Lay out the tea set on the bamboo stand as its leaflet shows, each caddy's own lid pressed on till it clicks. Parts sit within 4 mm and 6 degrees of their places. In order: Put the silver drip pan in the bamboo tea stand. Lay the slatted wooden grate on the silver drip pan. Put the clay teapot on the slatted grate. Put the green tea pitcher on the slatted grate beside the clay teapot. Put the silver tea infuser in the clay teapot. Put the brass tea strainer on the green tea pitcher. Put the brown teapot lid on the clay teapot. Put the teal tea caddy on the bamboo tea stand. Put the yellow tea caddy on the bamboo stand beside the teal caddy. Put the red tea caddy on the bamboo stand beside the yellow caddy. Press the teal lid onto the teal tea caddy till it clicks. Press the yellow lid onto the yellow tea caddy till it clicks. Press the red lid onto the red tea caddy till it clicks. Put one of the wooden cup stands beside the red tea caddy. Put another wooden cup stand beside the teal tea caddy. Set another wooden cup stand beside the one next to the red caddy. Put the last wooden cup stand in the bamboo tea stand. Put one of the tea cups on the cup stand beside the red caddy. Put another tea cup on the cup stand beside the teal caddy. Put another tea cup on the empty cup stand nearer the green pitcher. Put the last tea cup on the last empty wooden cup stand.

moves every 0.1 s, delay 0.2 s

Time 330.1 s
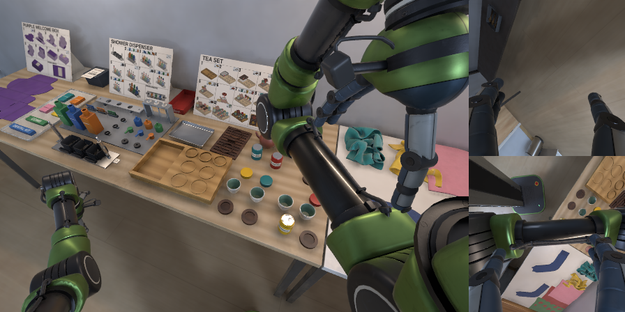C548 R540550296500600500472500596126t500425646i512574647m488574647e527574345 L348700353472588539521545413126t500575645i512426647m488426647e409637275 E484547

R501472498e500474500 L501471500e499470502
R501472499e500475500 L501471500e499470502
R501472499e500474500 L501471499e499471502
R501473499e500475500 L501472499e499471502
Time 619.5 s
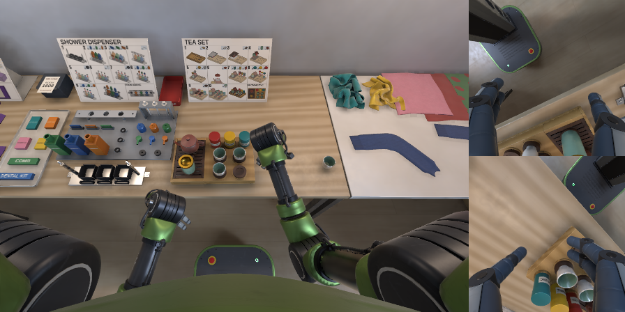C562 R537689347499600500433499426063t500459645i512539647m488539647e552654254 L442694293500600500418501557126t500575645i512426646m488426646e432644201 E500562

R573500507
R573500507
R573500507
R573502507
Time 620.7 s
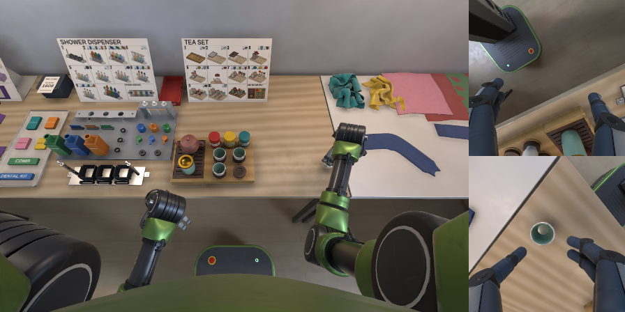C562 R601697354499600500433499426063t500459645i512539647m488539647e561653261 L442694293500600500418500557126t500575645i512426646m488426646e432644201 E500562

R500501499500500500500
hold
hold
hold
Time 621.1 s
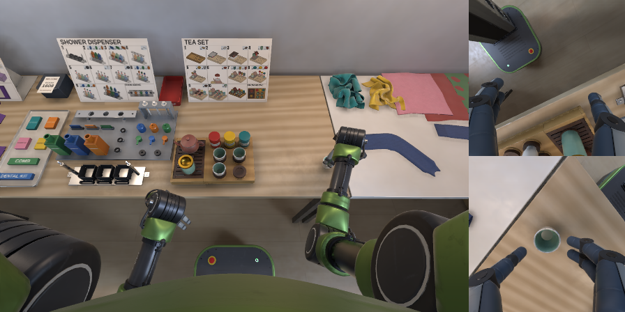C562 R604702354500600500433500426063t500459645i512539647m488539647e562653261 L442694293500600500418500557126t500575645i512426646m488426646e432644201 E500562

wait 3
R499499499
hold
hold
R499503499t500495500i500505500m500505500
R499507499
R499514499
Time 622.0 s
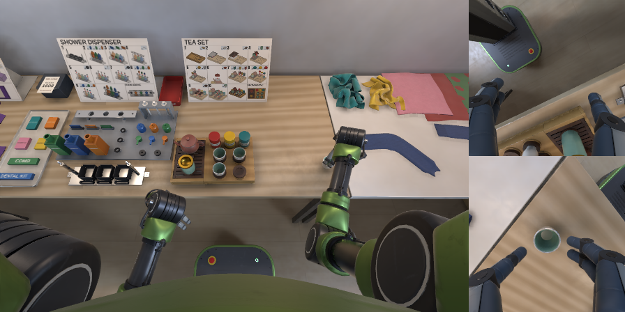C562 R604702354500600500433500426063t500459645i512539647m488539647e562653261 L442694293500600500418500557126t500575645i512426646m488426646e432644201 E500562

R499520499t500499500
R499522499500500499500
R499522499
R500517499
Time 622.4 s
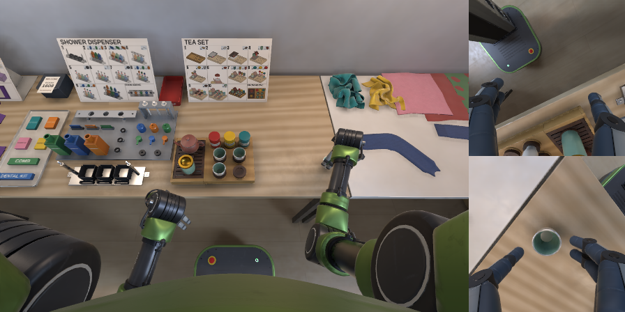C562 R604706354499600500433500426072t500455645i512543647m488544647e562653261 L442694293500600500418500557126t500575645i512426646m488426646e432644201 E500562

R500512499
R500506499
hold
hold
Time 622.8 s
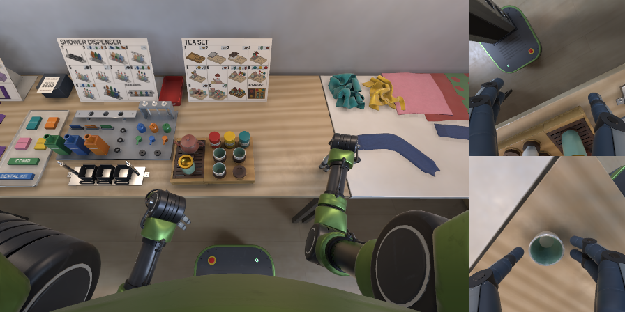C562 R604712354500600500433500426072t500455645i512544647m488544647e561653261 L442694293500600500418500557126t500575645i512426646m488426646e432644201 E500562

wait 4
Rt500505500i500495500m500495500
hold
Rt500505500i500495500m500495500
Rt500505500i500495500m500495500
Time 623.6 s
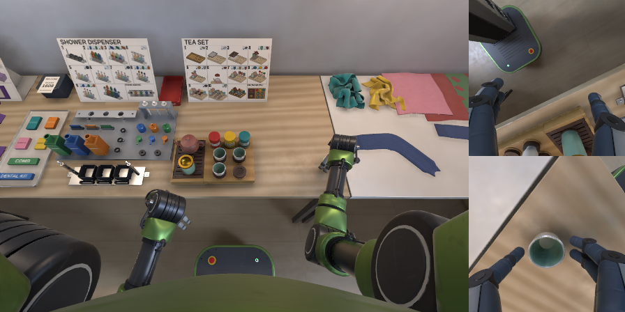C562 R604713354500600500433500426070t500456645i512543647m488543647e561653261 L442694293500600500418500557126t500575645i512426646m488426646e432644201 E500562

Rt500505500i500495500m500495500
Rt500505500i500495500m500495500
Rt500505500i500495500m500495500
Rt500505500i500495500m500495500
Rt500505500i500495500m500495500
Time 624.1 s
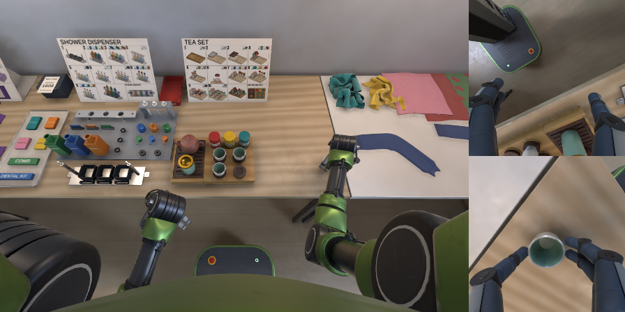C562 R604713354500600500433500426055t500464645i512535647m488536647e561653261 L442694293500600500418500557126t500575645i512426646m488426646e432644201 E500562

Rt500505500i500495500m500495500
Rt500499500i500499500m500495500
Rt500501500m500499500
Rt500510497i500492498m500493498
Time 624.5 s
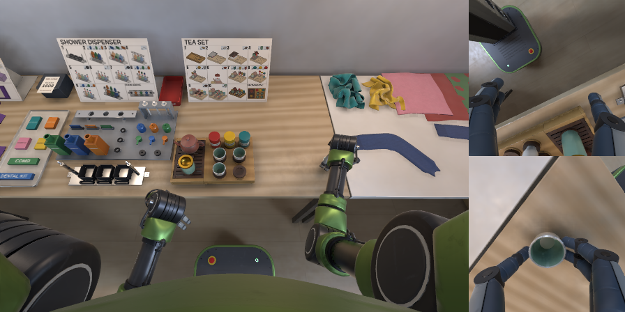C562 R604713354500600500433500426046t500467646i512531647m488530647e561653261 L442694293500600500418500557126t500575645i512426646m488426646e432644201 E500562

Rt500521494i500486496m500487496
Rt500525492i500481495m500482495
Ri500481495
R500496499i500480495m500482495
R500491499
R497479498
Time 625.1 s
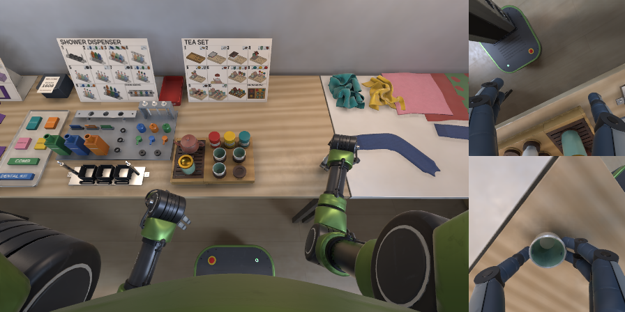C562 R604713354500600500433500426042t500471645i512530646m488529646e561653260 L442694293500600500418500557126t500575645i512426646m488426646e432644201 E500562

R492464498
R479454496
R463454494
R447462492
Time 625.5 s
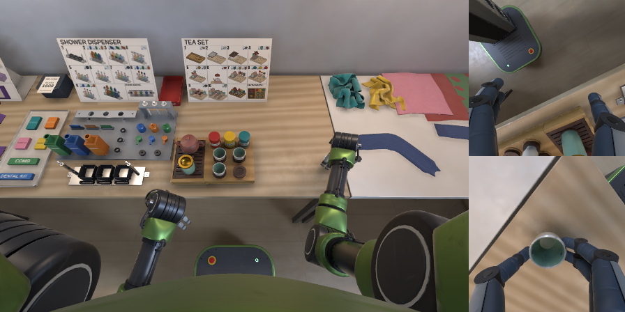C562 R604710354500600500433500426042t500471645i512530646m488529646e561653260 L442694293500600500418500557126t500575645i512426646m488426646e432644201 E500562

R437473491
R430483489
R428491489500500501500
R427496489
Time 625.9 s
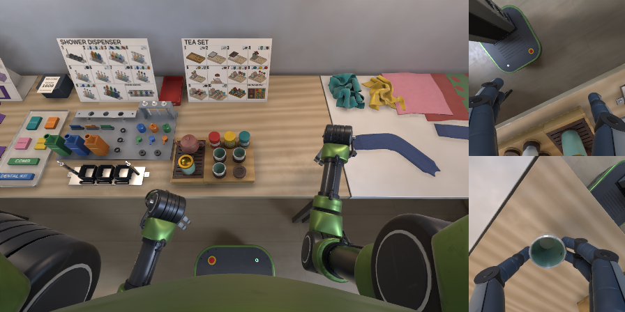C562 R589695352501600500433501426042t500471645i512530646m488529646e558654256 L442694293500600500418500557126t500575645i512426646m488426646e432644201 E500562

R427498489
R427499489
R427499489
R427499489
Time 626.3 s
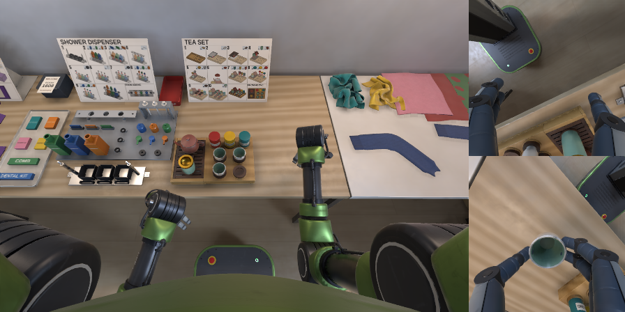C562 R566693349500600500433501426042t500471645i512530646m488529646e555654251 L442694294500600500418500557126t500575645i512426646m488426646e432644201 E500562

R427499489
R427500490
R428500490
R428500490
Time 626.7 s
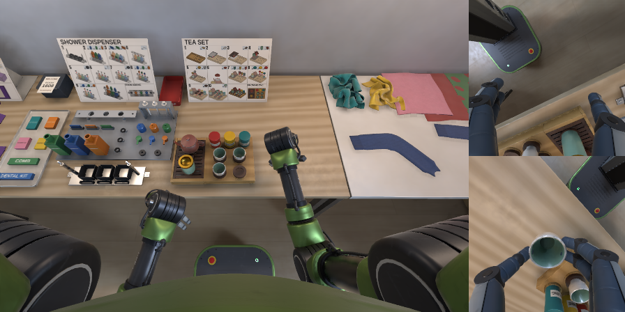C562 R543693346500600500433501426042t500471645i512530646m488529646e553654251 L442694294500600500418500557126t500575645i512426646m488426646e432644201 E500562

R428501489
R435502490
R449503492
R466503494
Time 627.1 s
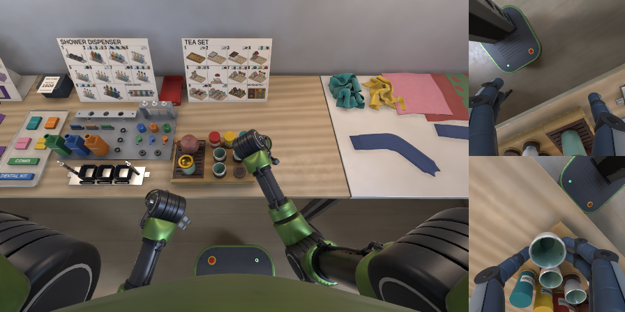C562 R519693343500600500433501426042t500471645i512530646m488529646e549654255 L442694293500600500418500557126t500575645i512426646m488426646e432644201 E500562

hold
hold
hold
hold
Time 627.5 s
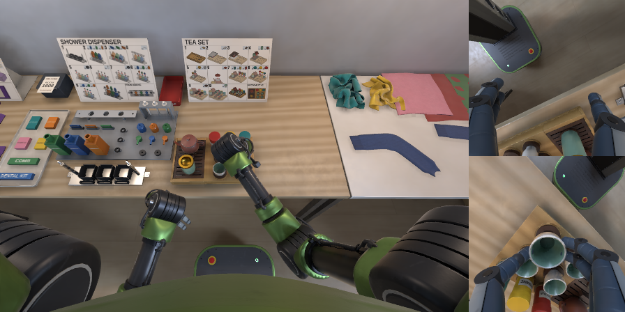C562 R506694341500600500433500426042t500471645i512530646m488529646e544653259 L443694293500600500418500557126t500575645i512426646m488426646e433644201 E500562

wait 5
R501500499
hold
hold
R501503499
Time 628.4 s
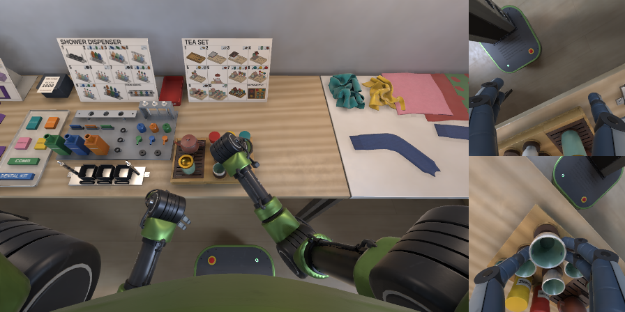C562 R505694341500600500433500426042t500471645i512530646m488529646e544653259 L442694293500600500418500557126t500575645i512426646m488426646e432644201 E500562

R501507500
R500513501
R500517501
R500518501
R500516500
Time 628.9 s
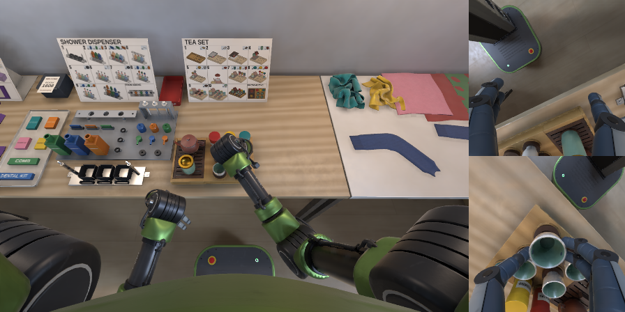C562 R505696341500600500433500426042t500471645i512530646m488529646e544653259 L442694293500600500418500557126t500575645i512426646m488426646e432644201 E500562

R500512499
R500508499
hold
R501502499
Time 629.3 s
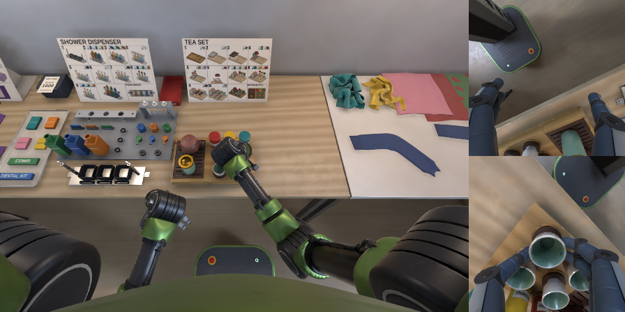C562 R505702341500600500433500426042t500471645i512530646m488529646e544653259 L442694293500600500418500557126t500575645i512426646m488426646e432644201 E500562

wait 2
Rt500512497i500490498m500491498
Rt500499500i500499500m500500501
Rt500499500i500501500m500501500
Rt500498500i500503500m500503500
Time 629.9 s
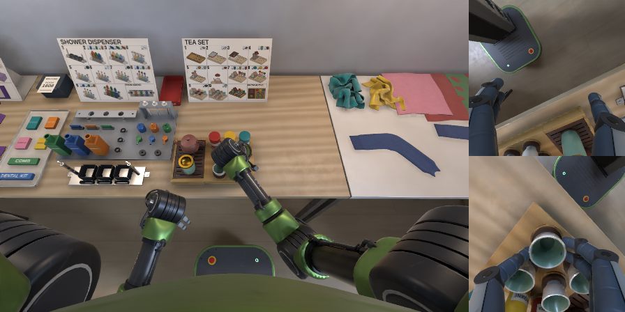C562 R505703341500600500433500426043t500470645i512531646m488529646e544653259 L442694294500600500418500557126t500575645i512426646m488426646e432644201 E500562

Rt500497500i500504500m500504500
Rt500492500i500508500m500509500
Rt500492500i500506500
Rt500494501
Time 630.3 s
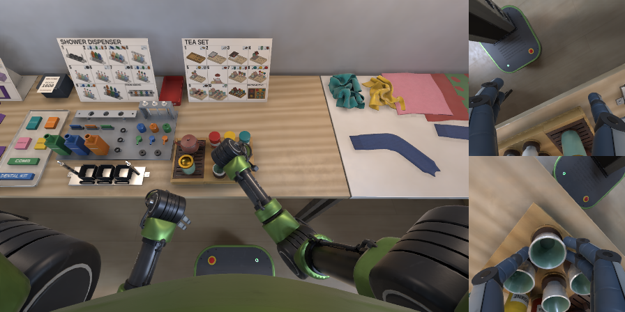C562 R505703341500600500433500426050t500467645i512534646m488532647e544653258 L442694293500600500418500557126t500575645i512426646m488426646e432644201 E500562

hold
hold
R500496499
R501490499
R505479499
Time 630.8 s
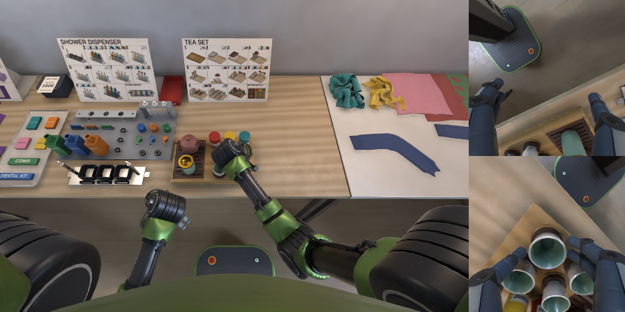C562 R505703341500600500433500426063t500459646i512539646m488539647e544653258 L442694294500600500418500557126t500575645i512426646m488426646e432644201 E500562

R513465499
R525453499
R537446499
R547445499
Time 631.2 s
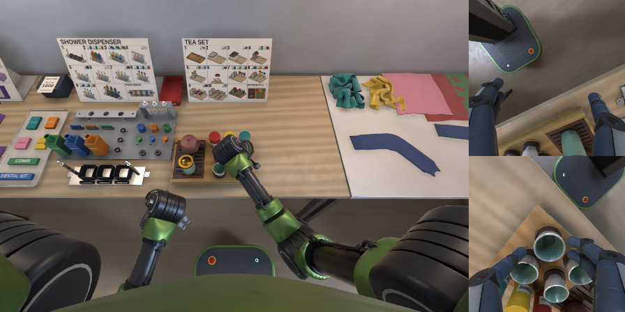C562 R506698341500600500433500426063t500459646i512539646m488539647e545653258 L442694293500600500418501557126t500575645i512426646m488426646e432644201 E500562

R552445499
R549451498
R540461498
R527474498
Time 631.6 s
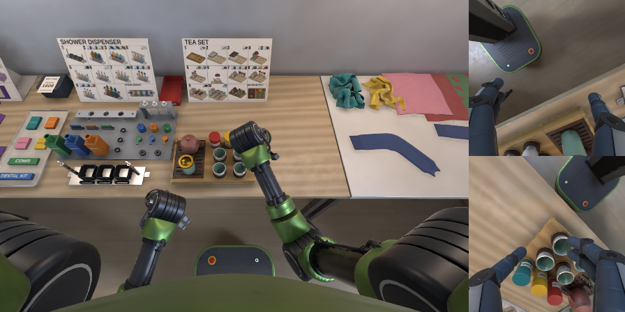C562 R521679342499600500433500426063t500459646i512539646m488539647e548653257 L442694294500600500418501557126t500575645i512426646m488426646e432644201 E500562

R515486499
hold
hold
R500499499
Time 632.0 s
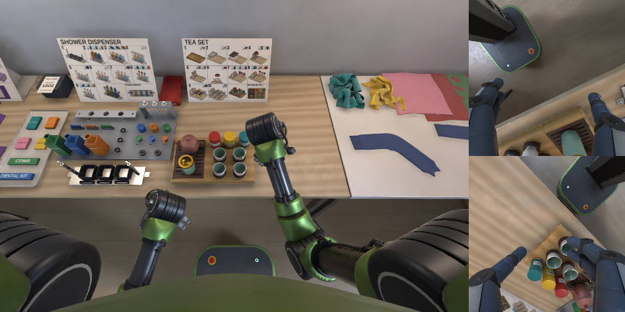C562 R530670341499600500433500426063t500459646i512539646m488539647e549653257 L442694294500600500418500557126t500575645i512426646m488426646e432644201 E500562

hold
hold
hold
hold
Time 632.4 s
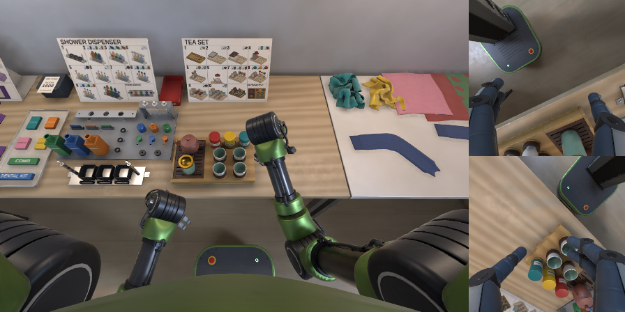C562 R530670341500600500433500426063t500459646i512539646m488539647e549653257 L442694293500600500418500557126t500575645i512426646m488426646e432644201 E500562

hold
hold
hold
hold
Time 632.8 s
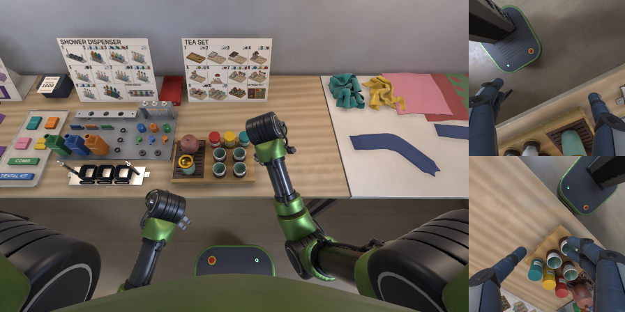C562 R530670341500600500433500426063t500459646i512539646m488539647e549653257 L442694293500600500418500557126t500575645i512426646m488426646e432644201 E500562

done
